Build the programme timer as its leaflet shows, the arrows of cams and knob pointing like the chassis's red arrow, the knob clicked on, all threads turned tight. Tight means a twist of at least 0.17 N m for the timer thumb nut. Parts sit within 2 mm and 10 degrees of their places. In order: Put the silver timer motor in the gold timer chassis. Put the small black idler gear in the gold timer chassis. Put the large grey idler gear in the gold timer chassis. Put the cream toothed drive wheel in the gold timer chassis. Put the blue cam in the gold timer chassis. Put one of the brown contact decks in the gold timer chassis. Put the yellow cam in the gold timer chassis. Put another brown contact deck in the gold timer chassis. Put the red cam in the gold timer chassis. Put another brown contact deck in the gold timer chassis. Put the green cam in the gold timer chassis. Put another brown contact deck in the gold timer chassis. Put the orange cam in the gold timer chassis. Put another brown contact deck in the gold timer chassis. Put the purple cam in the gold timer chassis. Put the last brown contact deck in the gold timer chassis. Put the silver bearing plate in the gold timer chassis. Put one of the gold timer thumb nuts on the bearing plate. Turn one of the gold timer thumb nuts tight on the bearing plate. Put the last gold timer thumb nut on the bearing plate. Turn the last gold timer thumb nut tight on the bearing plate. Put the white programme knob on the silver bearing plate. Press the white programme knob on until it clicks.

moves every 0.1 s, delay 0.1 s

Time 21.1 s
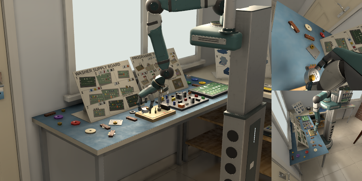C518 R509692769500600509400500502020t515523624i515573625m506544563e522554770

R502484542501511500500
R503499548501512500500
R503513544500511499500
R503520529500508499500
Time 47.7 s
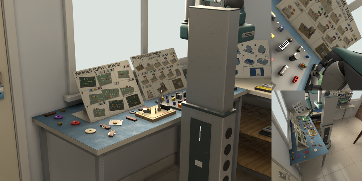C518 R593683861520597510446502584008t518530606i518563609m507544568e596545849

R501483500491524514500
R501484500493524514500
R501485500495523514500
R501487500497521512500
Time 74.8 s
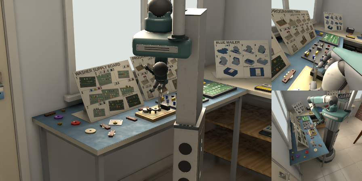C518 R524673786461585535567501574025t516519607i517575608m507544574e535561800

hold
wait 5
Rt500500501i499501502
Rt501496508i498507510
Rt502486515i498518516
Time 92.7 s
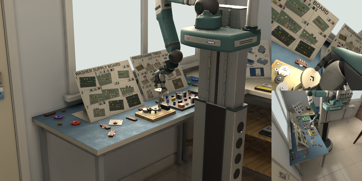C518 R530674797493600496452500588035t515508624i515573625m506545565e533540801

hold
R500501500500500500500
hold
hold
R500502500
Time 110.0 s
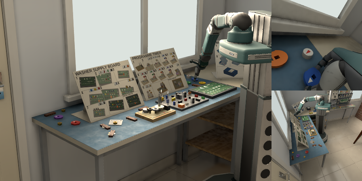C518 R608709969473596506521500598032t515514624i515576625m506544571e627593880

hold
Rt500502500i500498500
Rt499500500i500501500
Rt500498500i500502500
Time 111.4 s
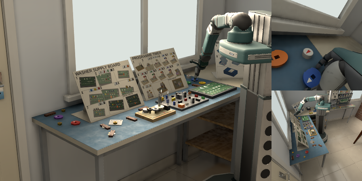C518 R608709969473596506521500598040t515509624i515584625m506544574e628593880

R499499499499495496500
R498499500500494495500
R499500500500495496500
R499501499
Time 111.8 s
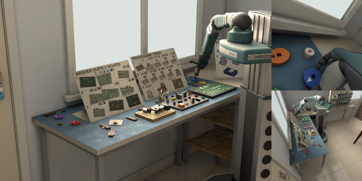C518 R607709969477597504515500599042t515508624i515585625m506544574e627593880

hold
hold
R501500500
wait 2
Rt500506500i500494500
hold
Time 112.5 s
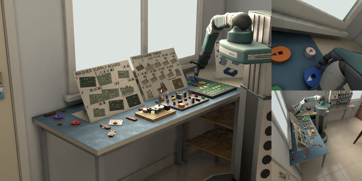C518 R607709969478598503513500599042t515508624i515585625m506544574e627593880

hold
Rt500504500i500495500
Rt500504500i500495500
Ri500495500
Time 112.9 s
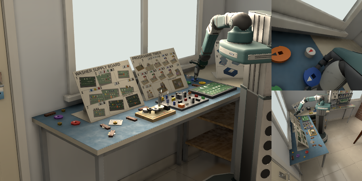C518 R607709969478598503513500599034t515513624i515579625m506544574e627593880

Rt501500500i500499500
Rt501504500i501496500m500500499
Rt500509499i501492499m500500497
Ri501491499
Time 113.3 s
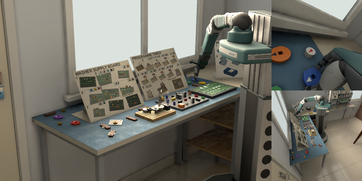C518 R607709969478598503513500599032t515513624i515577625m506544574e627593880

R500494500t500511499i501490499m500500497
R499485500m500500497
R499476495m500500497
R499472487500499500500m500500497
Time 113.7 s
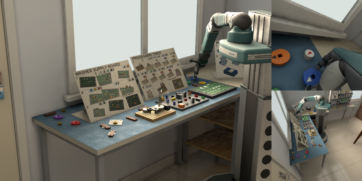C518 R607705969478598503513500599030t515515624i515576626m506544570e627590881

R499472472
R498478453499498500500m500500497
R497482439499497500500
R497485433499497500500m500500497
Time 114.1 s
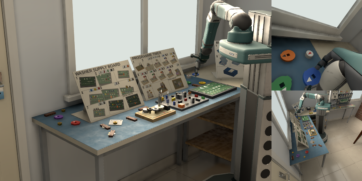C518 R607694950479598503511499599030t515515624i515576626m506544566e625565879

R497487433499497500500
R497488433499497500500
R491487435499495500500m500501498
R480486438499492500500
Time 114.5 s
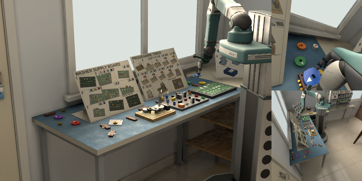C518 R605688922479598502506499600030t515515624i515576626m506544564e622551875

R464486448499489500500
R449486460499486500500
R441486468499485500500
R438486469499484500500
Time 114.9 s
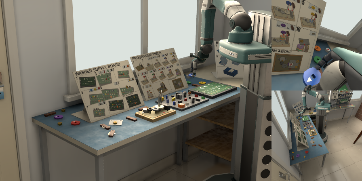C518 R590682906479598498490500599031t515515624i515576626m506545563e613545870

R439486465500484500500
R441486462500484500500
R443486459500484500500
R445486455499484500500
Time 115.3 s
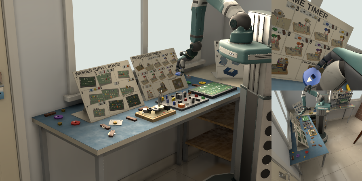C518 R566676891480598493467500594031t515515624i515576626m506545563e599539859

R448485451499484501500
R452485448500484501500
R460488445500484500500
R471492442500485500500
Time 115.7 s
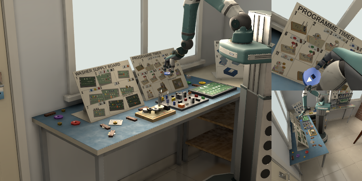C518 R547670871482598489446500584031t515515624i515576626m506545563e588534846

R483495446499488500500
R492498458499491500500
R497500474500495501500
R498500488500498501500
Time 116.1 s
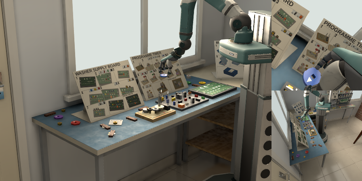C518 R541668852485598486433500574031t515515624i515576626m506545563e582530834

hold
R499500498
hold
B500500503
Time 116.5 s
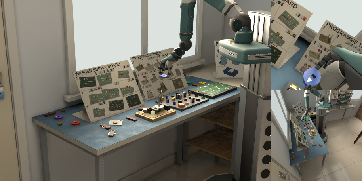C518 R541668850484598486432500574031t515515624i515576626m506545563e581530833

B500500513
B500500529
R499500499 B500500544
Rt502510499 B500500556
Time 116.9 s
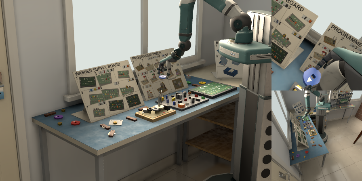C518 R538668844485598485428500570031t515515624i515576626m506545563e580530830

R500500499 B500500565
B500500572
R500500499500499500500 B500500574
B500500574
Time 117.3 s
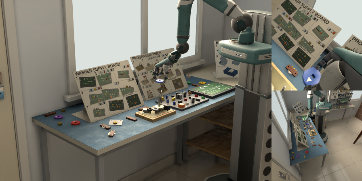C518 R532669820488598482416500554031t516514624i515576626m506545563e575531816

R500500500500500500500 B500500569
B500500562
B500500552
B500500539
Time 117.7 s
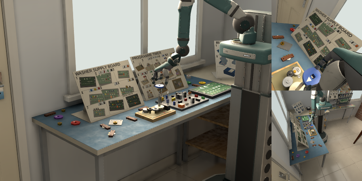C518 R531669796492598480407500537031t516514624i515576626m506545563e574531799

R500500501 B500500524
B501500509
B506500501
R499500500t500510499 B512500499
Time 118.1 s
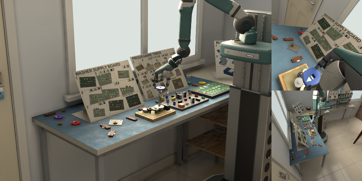C518 R531669788493598480405500531031t516514624i515576626m506545563e574531793

B512500499
R499500499
hold
hold
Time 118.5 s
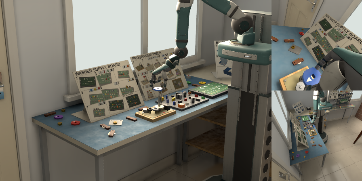C518 R528669785493598480405500531031t516514624i515576626m506545563e571531790

hold
hold
hold
hold
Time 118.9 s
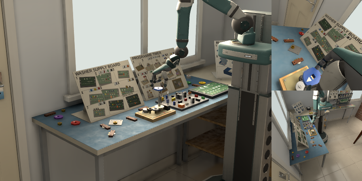C518 R528669786493598480405500531031t516514624i515576626m506545563e572530790

hold
hold
R502500510501502500500
R504500521501504500500
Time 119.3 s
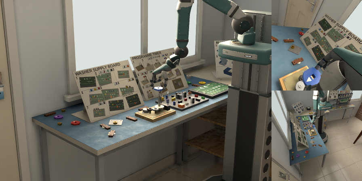C518 R528669786493598480405500531031t516514624i515576626m506545563e572530790

R505500524501505499500
R504500521501504499500
R503500513
hold
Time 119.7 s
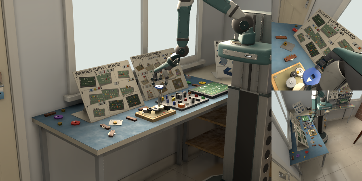C518 R530669795493598482407500537031t516514624i515576626m506545563e572530796

hold
hold
R500505501
R500510501
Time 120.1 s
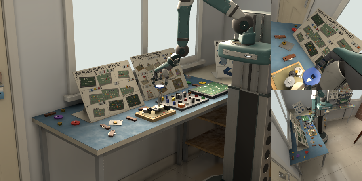C518 R530669796493598482407500537031t516514624i515576626m506545563e572530796

R500510500501499500500
R499508500t499510499
hold
hold
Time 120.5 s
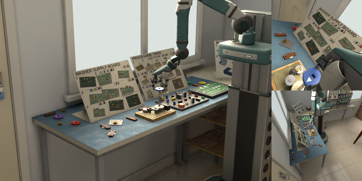C518 R530673796493598483407500536031t515515624i515576626m506545563e570534797

hold
hold
R500501500499501501500
R501503500498502501500
R501505500
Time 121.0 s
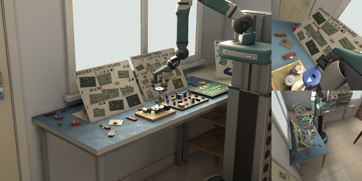C518 R530673796492598483407499537031t514515624i515576626m506545563e570534797

R500506500499501500500
hold
R500501500500500500500
hold
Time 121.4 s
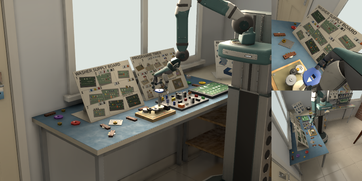C518 R530675796492598481408500539031t514515624i515576626m506545563e568536797

hold
R500502500t502510499
R500505499
R500508499
R500510500
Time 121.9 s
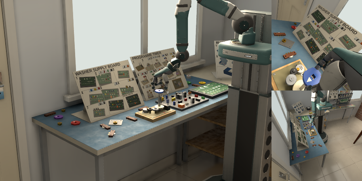C518 R530676796492598481408500538031t515515624i515576626m506545563e568537797

R500511500500500499500
R500512500
R501514500
R500517500
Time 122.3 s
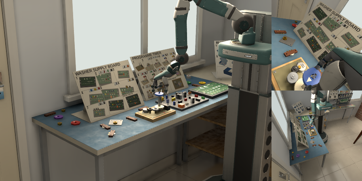C518 R530681796493598481408500538031t516514624i515576626m506545563e565541797

R500521500
R500523500
R500524500
R500523500
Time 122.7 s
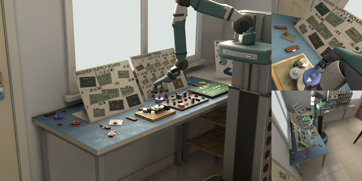C518 R530689796493598481408501538031t515514624i515576626m506545563e562550798

R500517500
R500511500
hold
hold
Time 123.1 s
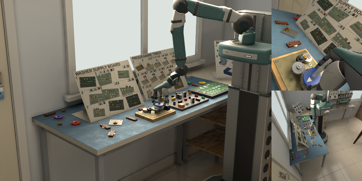C518 R530697796493598481408501538031t515514624i515576626m506545563e559557798

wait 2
Rt500505500i500495500
R500501500t499500500i500500501
Rt500498500i500502500
Rt500496500i500504500
Rt500494500i500507499m500499503
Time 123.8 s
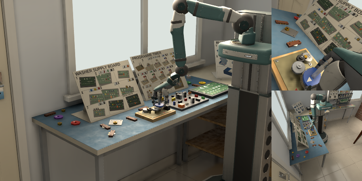C518 R530697796493598481408500538033t515513624i515577626m506545563e559558798

Rt500496500m500499506
Rt500499500i500503499m500500507
Rt500501500m500500506
R500494500m500500506
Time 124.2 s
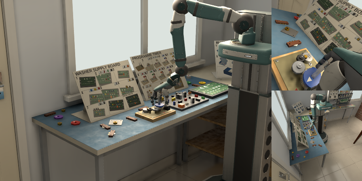C518 R530697796493598481408500538040t515509624i515584625m506544568e559558798

R500485500t500501500
R501478500
R501475500m500500501
R500474500
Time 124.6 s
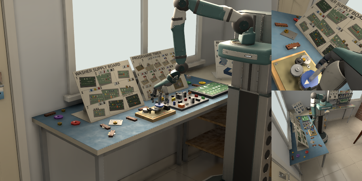C518 R530692796492598481408500538039t515510624i515583625m506544574e561553798

R499474500
R500475500
R500475500
R498473503499502501500
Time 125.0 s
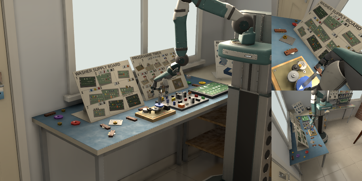C518 R530681796492598481408500538039t515510624i515583625m506544574e565542797

R496472508498505501500
R492477518495511503500
R487485531491519505500
R482494542489524507500
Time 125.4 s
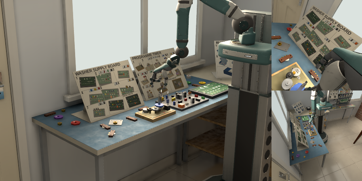C518 R528669801487596477413500549039t515510624i515583625m506544574e572532801

R481502549489526509500
R483515548490524510500
R486532541492519510500
R491540530495513507500
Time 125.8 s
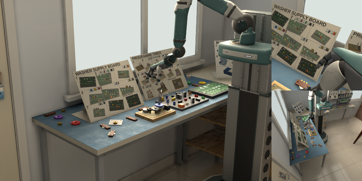C518 R520670817468590471433500574039t515510624i515583625m506544574e571537810

R496535518498507504500
R500522509499503502500
R501510504
R501503502
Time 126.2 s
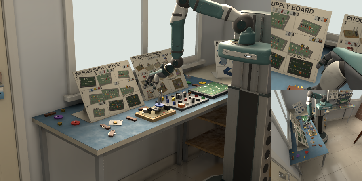C518 R517684826458586471443500582039t515510624i515583625m506544574e565552816

hold
hold
hold
hold
B505500500
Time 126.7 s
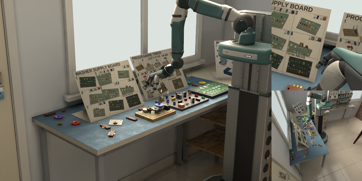C518 R517684826458586471443500582039t515510624i515583625m506544574e565553817

B515500500
R499500499500500500500 B526500501
B537500501
B545500501
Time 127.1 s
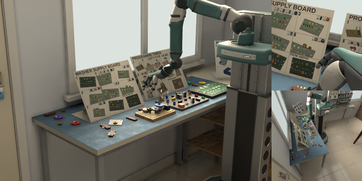C518 R513684822458586471443500582039t515510624i515583625m506544574e561553813

B553500501
B559500501
B565500501
B568500501
